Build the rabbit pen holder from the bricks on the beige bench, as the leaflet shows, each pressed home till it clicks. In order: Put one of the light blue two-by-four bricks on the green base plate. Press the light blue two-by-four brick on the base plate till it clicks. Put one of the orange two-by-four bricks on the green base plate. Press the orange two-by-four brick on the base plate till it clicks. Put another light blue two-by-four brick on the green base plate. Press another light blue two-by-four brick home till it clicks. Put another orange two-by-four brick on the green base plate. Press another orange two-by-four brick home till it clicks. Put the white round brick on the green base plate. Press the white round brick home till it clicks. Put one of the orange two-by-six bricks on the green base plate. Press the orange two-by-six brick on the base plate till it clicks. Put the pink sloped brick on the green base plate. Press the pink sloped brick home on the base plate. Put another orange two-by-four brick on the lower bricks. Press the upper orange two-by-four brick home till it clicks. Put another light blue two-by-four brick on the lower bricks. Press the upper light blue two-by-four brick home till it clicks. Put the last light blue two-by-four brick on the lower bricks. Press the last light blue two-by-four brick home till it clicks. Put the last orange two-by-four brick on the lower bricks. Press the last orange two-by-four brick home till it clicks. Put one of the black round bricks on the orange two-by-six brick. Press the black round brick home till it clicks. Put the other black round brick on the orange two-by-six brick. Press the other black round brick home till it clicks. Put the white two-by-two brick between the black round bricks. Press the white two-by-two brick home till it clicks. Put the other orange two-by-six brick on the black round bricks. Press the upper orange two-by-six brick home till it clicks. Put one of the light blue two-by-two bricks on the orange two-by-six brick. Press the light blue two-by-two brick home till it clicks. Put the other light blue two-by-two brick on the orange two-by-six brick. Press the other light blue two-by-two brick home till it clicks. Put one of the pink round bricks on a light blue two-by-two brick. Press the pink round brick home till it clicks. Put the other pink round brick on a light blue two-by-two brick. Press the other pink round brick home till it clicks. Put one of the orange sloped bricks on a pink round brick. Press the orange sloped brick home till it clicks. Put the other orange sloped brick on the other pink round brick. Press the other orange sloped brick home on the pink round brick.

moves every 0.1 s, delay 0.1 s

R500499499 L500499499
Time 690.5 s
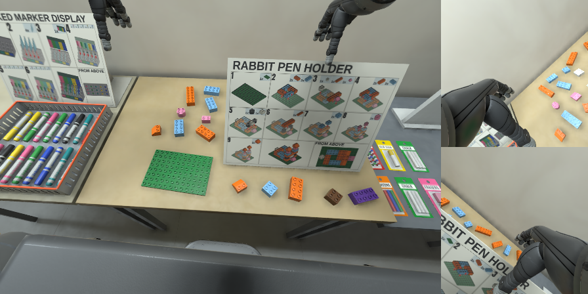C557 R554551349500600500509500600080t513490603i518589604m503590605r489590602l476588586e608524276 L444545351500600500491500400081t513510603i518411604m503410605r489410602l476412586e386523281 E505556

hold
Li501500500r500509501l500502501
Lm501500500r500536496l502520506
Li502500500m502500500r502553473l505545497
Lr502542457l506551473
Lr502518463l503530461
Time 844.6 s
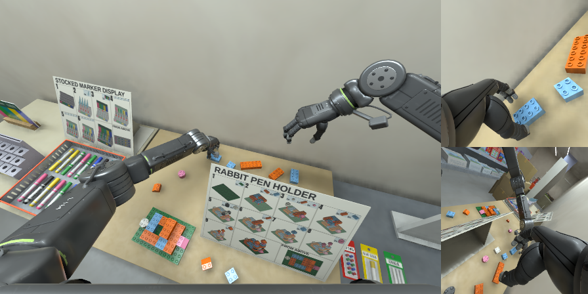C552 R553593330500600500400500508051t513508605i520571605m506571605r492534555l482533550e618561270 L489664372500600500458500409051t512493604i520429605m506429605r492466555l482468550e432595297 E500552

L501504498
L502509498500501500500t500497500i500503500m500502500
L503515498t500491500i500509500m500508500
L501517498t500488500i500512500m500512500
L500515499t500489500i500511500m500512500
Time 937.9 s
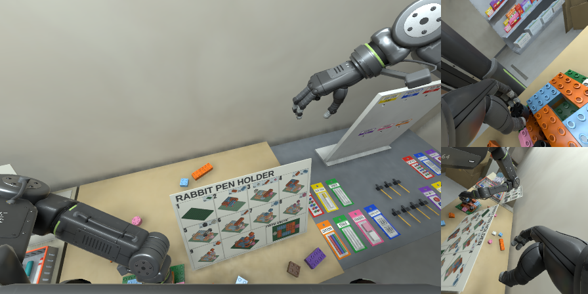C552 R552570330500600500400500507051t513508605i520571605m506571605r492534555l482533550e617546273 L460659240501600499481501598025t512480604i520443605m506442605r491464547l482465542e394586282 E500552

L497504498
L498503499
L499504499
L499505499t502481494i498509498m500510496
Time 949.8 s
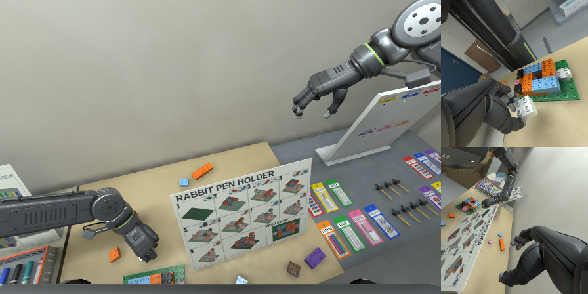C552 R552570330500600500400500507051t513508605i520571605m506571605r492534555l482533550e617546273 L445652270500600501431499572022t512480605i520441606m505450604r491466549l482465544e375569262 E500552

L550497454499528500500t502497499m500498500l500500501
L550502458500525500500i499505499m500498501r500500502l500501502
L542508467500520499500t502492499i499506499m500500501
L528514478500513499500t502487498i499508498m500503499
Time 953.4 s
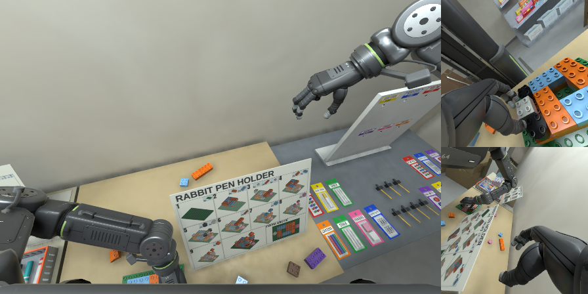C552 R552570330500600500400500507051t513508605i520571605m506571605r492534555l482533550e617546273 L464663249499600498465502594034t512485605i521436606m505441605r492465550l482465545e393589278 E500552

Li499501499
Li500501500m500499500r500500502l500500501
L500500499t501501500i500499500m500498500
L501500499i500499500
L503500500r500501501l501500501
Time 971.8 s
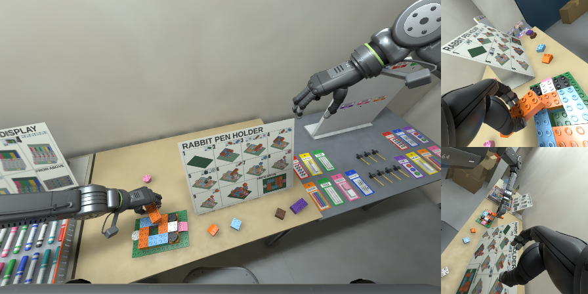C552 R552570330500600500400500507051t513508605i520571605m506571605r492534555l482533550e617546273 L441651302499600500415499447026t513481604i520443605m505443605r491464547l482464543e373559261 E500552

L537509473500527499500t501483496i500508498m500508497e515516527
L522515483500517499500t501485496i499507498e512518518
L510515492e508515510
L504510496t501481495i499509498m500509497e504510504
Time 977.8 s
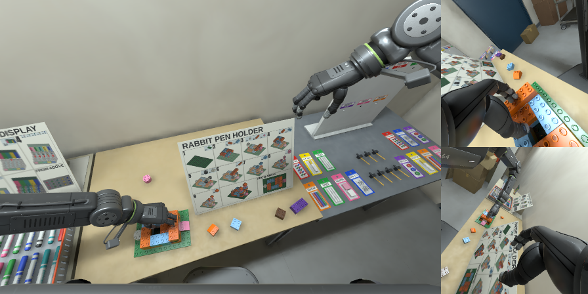C552 R552570330500600500400500507051t513508605i520571605m506571605r492534555l482533550e617546273 L449655291497600500402497482050t513490604i520427606m506427607r491466555l482466549e375565264 E500552

Lt500502500i500498500m500496500
Li500501500m500498500
L500499499m500499500
L500496499i500503500m500501500
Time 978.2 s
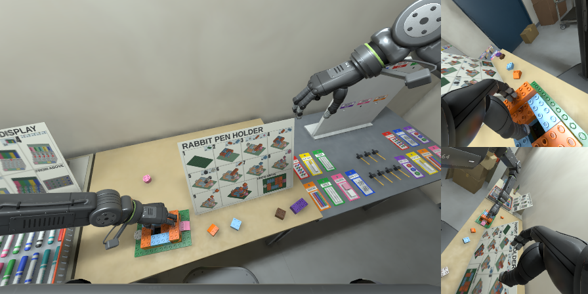C552 R552570330500600500400500507051t513508605i520571605m506571605r492534555l482533550e617546273 L449656291496600500402496482055t513492604i520424605m505424606r491466555l482466549e375565264 E500552

L500492499i500503500
L500486499i500503500m500503499
L505482500500501500500i500502500m500504499
L517478500500504500500
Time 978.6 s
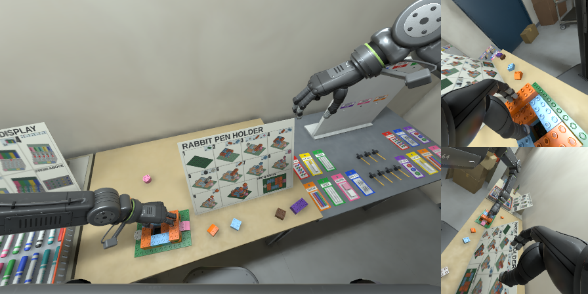C552 R552570330500600500400500507051t513508605i520571605m506571605r492534555l482533550e617546273 L449653291496600500402496482053t513492604i520428605m505426605r491466555l482466549e374564263 E500552

L532481502500509500500i500501500
L550490503500513499500
L562500505500517499500e537516560
L569507505499519499500e549519567
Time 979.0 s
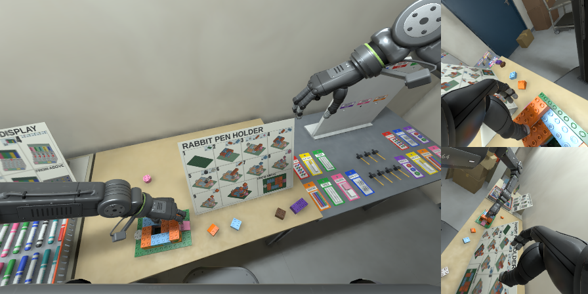C552 R552570330500600500400500507051t513508605i520571605m506571605r492534555l482533550e617546273 L460648292496600500400496492051t513492604i520429605m505429605r491466555l482466549e377564269 E500552

L571510505500520499500e558519565
L572511505500520499500
L572512504500520498500
L572513504500520498500
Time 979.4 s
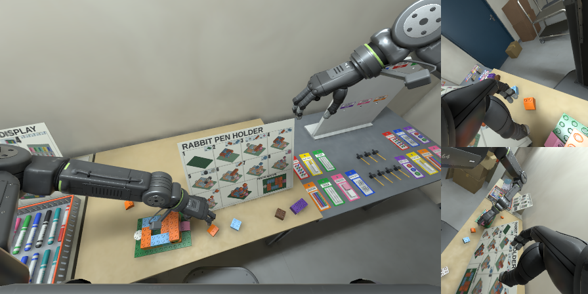C552 R552570330500600500400500507051t513508605i520571605m506571605r492534555l482533550e617546273 L483651293497600500401497515051t513492604i520429605m505429605r491466555l482466549e394571290 E500552

L570515505500520498500
L566519505500518498500
L556523504500515498500
L537525502500510499500
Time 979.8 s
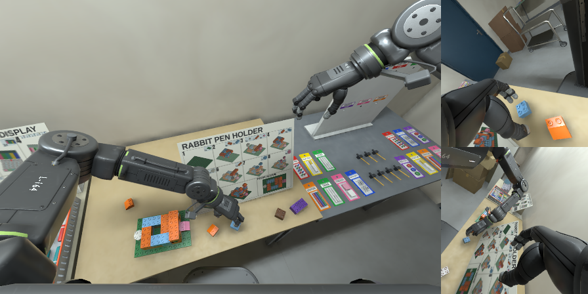C552 R552570330500600500400500507051t513508605i520571605m506571605r492534555l482533550e617546273 L505657295498600499407498536051t513492604i520429605m505429605r491466555l482466549e418576303 E500552

L519523500500506499500
hold
L501508499
hold
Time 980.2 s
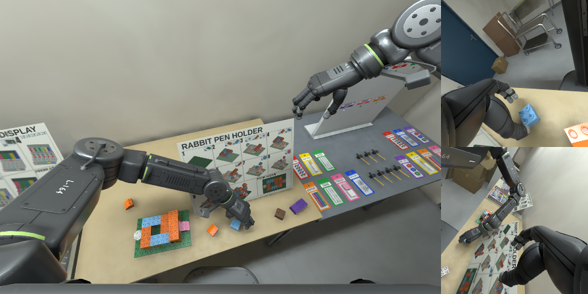C552 R552570330500600500400500507051t513508605i520571605m506571605r492534555l482533550e617546273 L513664296498600499410499543051t513492604i520429605m505429605r491466555l482466549e429583304 E500552

hold
hold
L496504498501501499500
L493508497502502499500t500497500i500503500m500503500l501501501e497503498
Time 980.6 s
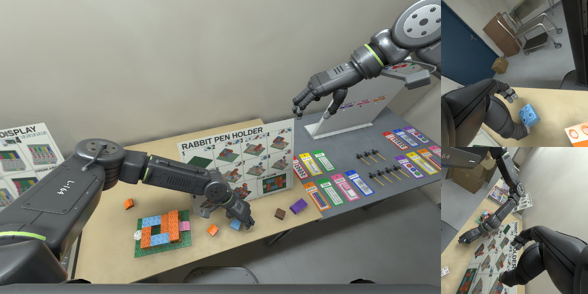C552 R552570330500600500400500507051t513508605i520571605m506571605r492534555l482533550e617546273 L513664296499600499410499543051t513492604i520429605m505429605r491466555l482466549e429584303 E500552

L493514497t500491500i500508500m500508500e499506497
L495517498501501499500t500488500i500512500m500512500e502509496
L498515499t500489500i500512500m500512500
L499511499t500495499i500503499m500502499
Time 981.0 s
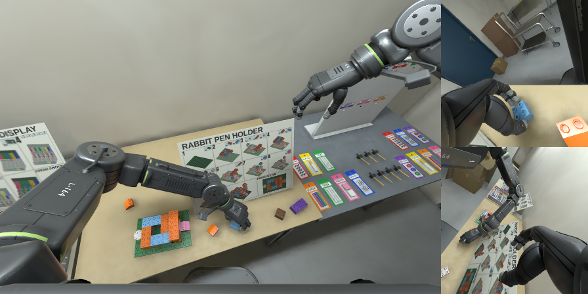C552 R552570330500600500400500507051t513508605i520571605m506571605r492534555l482533550e617546273 L511669295500600500410500544032t513483604i520439605m505438605r491466555l482467550e429585303 E500552

Lt502481495i499509498m500508497r500500498l500500498
Lt504465485i498517494m499516493
Lt505459479i497521493m499520492r500500498l501500498
L500501499r500500498l501500498
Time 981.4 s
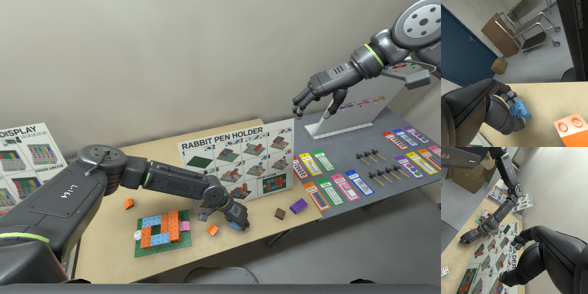C552 R552570330500600500400500507051t513508605i520571605m506571605r492534555l482533550e617546273 L511671295500600501410500544026t513479604i520441605m505441604r491466554l482467548e429587302 E500552

L500501499t506459479i497523492m500521491r500500498
Lt506460479i498523492r500500498l500500498
Lt505463482i499521493m499519492r500500498l500500498
Lt504466485i499518494m498516494r500500498
L497493498500502500500t502471488i498515495m499514495r500500498l500499498
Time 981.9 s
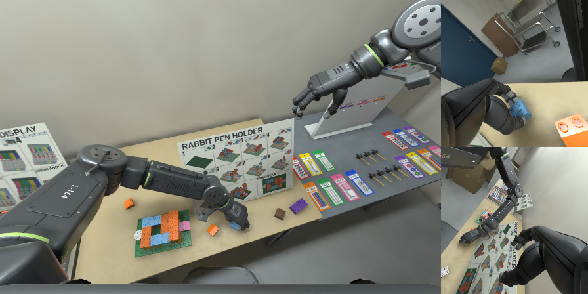C552 R552570330500600500400500507051t513508605i520571605m506571605r492534555l482533550e617546273 L511671296500600501410500544025t513479604i520442605m506441604r492466551l482467546e429587302 E500552

L493479498500505500500t502473490i498514496m500513496r500499498
L482466495500511500500t502475491i498513497m500512496r500499498
L466461492500518500500t502476492l500499499
L452464488499524500500i499513497m500512496r500499499e463474499
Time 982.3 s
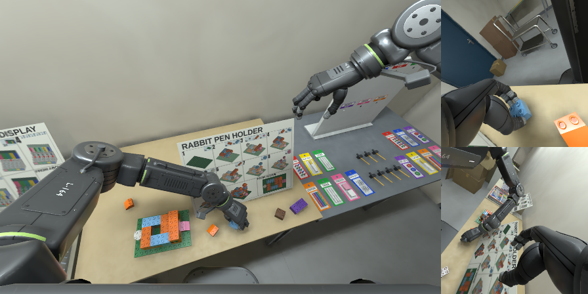C552 R552570330500600500400500507051t513508605i520571605m506571605r492534555l482533550e617546273 L509665295500600501413500549026t513479604i520441605m505441605r492465549l482466544e427584303 E500552

L442469486499529500500t502478493i499512497m500511496r500499499
L438473485499532500500t502479494l500499499
L436476484499533501500i499511497m500510497r500499499
L435477484499533501500t502478493e465478488
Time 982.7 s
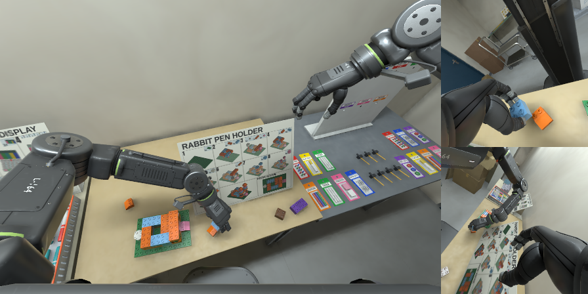C552 R552570330500600500400500507051t513508605i520571605m506571605r492534555l482533550e617546273 L493655291501600501431500572026t513480604i520441605m505441605r492464548l482465543e414576301 E500552

L435477484499533501500t502477492i499512497m499511496e465477486
L436481485499531501500t502476492m499512496e468478485
L438487485499529501500t502474490i498513496m499513495e470482483
L448497487499523501500t503473490i498514496e477489485
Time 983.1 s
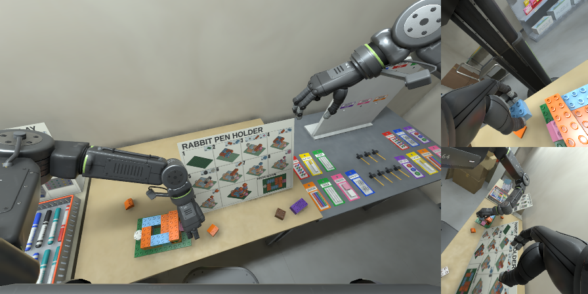C552 R552570330500600500400500507051t513508605i520571605m506571605r492534555l482533550e617546273 L472647287501600501461499592026t513480604i521441605m505441605r492464547l482465542e401569297 E500552

L466508491499515501500e489497492
L482513495499508502500t503473490e499504498
L493512498
L498507499500502501500t503474491i498513496
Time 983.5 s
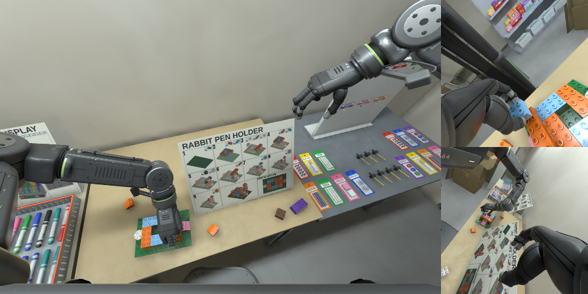C552 R552570330500600500400500507051t513508605i520571605m506571605r492534555l482533550e617546273 L459648284501600500480500598026t512480604i520441605m505441605r492464547l482465542e396566293 E500552

hold
Lt502476492m500512496
hold
L499500499
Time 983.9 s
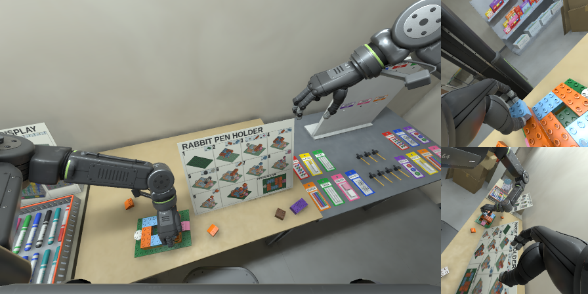C552 R552570330500600500400500507051t513508605i520571605m506571605r492534555l482533550e617546273 L458650284500600500482500598026t512480604i520441605m505441605r492464547l482465542e396567293 E500552

hold
L500501499i499512497m500511496
L502504499499499500500
L503508500
L503508500t503477492
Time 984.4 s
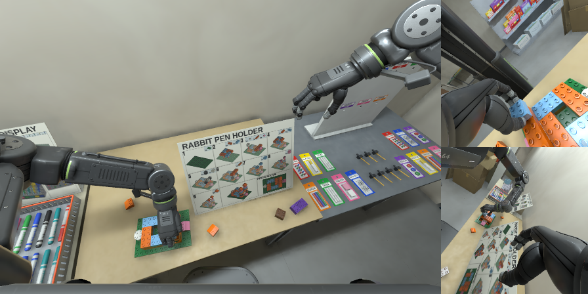C552 R552570330500600500400500507051t513508605i520571605m506571605r492534555l482533550e617546273 L458651284500600499482500598026t512480604i520441605m506441605r492464547l482465542e397568293 E500552

hold
L500504499
L500504499
L499504499
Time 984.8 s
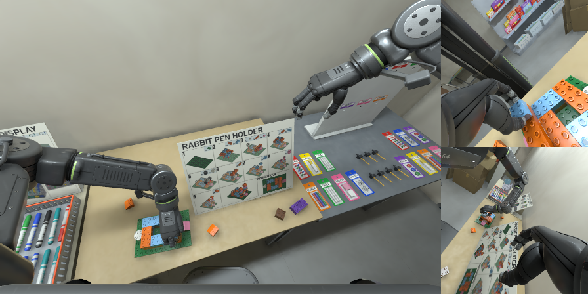C552 R552570330500600500400500507051t513508605i520571605m506571605r492534555l482533550e617546273 L459653284500600499481501598026t513480604i520441605m506441605r492464547l482465542e398569294 E500552

L500503499
hold
Lt502475491i498513496m499512496
Lt502474491
Lt503473490i498514496
Lt503472490m499513496
Lt503471489m499513495
L500502499500499500500
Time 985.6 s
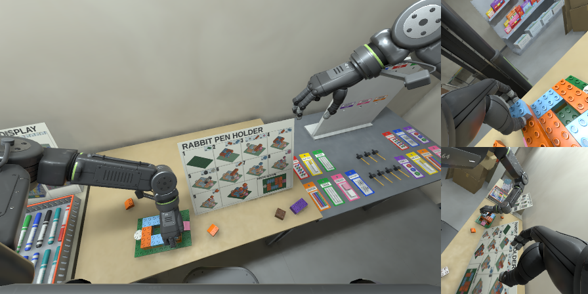C552 R552570330500600500400500507051t513508605i520571605m506571605r492534555l482533550e617546273 L459654284500600499481501598026t513480604i520442605m505441605r492464547l482465542e398570294 E500552

L500502498
L501502498
L502502500
L501502501
L500502502t502472490
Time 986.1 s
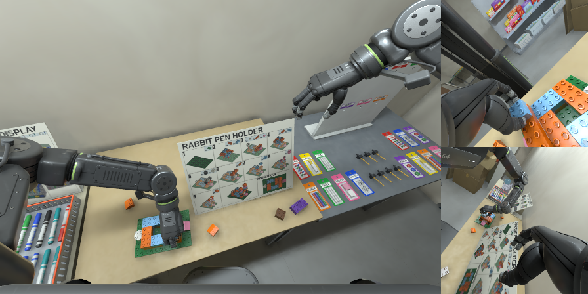C552 R552570330500600500400500507051t513508605i520571605m506571605r492534555l482533550e617546273 L459654284500600499481501598026t513480604i520442605m505441604r492464547l482465542e398570294 E500552

L498501501
L497501499
L497501498
L499501497t503474490m500512496
